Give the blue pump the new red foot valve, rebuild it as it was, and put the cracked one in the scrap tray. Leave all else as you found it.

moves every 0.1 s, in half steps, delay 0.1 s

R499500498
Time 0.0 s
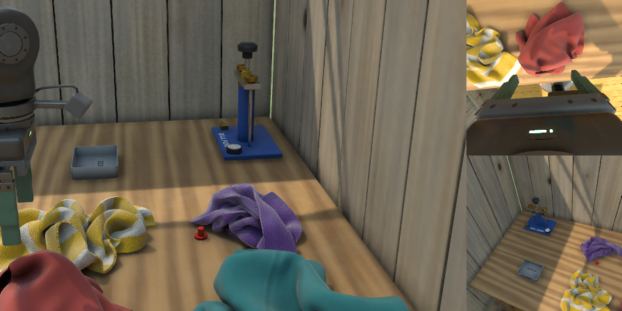C522 R434600439500600500515500401110e364491404

B500502500
B500507500
B500514500
B501521500
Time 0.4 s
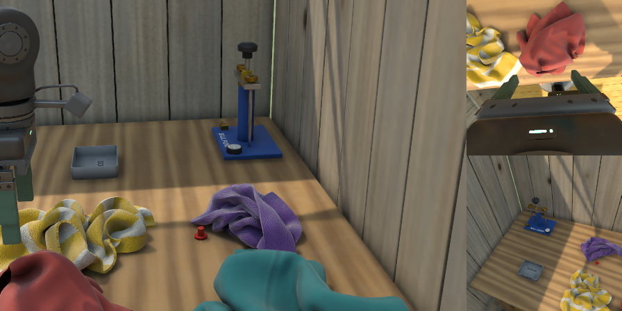C522 R434600440500600500515500401110e364491405

B501528500
B501535500
B501541500
B501546500
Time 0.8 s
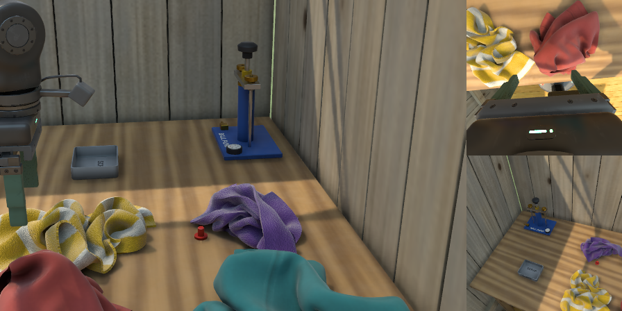C522 R432600453500600500515500401110e363491417

B501551500
B502556500
B502560500
B502564500
